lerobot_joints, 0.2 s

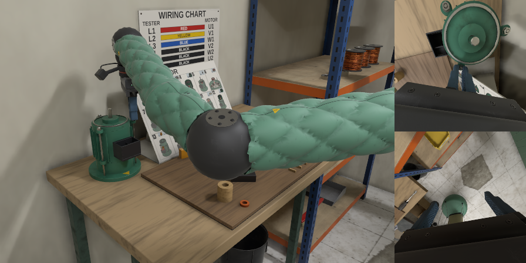R joints 86 53 -61 112 -82 115 -120, 686 -276 1133, 0 0 -100, 0 -100 0, 110. L joints 28 82 -13 81 80 -103 86, 627 878 974, 0 0 -100, 100 5 0, 9. Torso joints 586. Base. Camera -301 958 1296, 89 -27 -38, -29 -96 0
{"right_j1.pos": 86.1, "right_j2.pos": 52.8, "right_j3.pos": -60.7, "right_j4.pos": 112.2, "right_j5.pos": -82.1, "right_j6.pos": 114.9, "right_j7.pos": -119.5, "right_grip.pos": 100, "left_j1.pos": 27.7, "left_j2.pos": 82.2, "left_j3.pos": -13.1, "left_j4.pos": 81.1, "left_j5.pos": 80.5, "left_j6.pos": -103.0, "left_j7.pos": 85.7, "left_grip.pos": 8, "t1.pos": 585.8, "forward.pos": 0.0, "left.pos": 0.0, "turn_left.pos": 0.0}

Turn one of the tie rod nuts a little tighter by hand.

{"right_j1.pos": 86.1, "right_j2.pos": 52.8, "right_j3.pos": -60.7, "right_j4.pos": 112.2, "right_j5.pos": -82.1, "right_j6.pos": 114.9, "right_j7.pos": -119.5, "right_grip.pos": 100, "left_j1.pos": 27.5, "left_j2.pos": 82.5, "left_j3.pos": -13.2, "left_j4.pos": 81.2, "left_j5.pos": 80.9, "left_j6.pos": -102.8, "left_j7.pos": 81.6, "left_grip.pos": 0, "t1.pos": 585.8, "forward.pos": 0.0, "left.pos": 0.0, "turn_left.pos": 0.0}
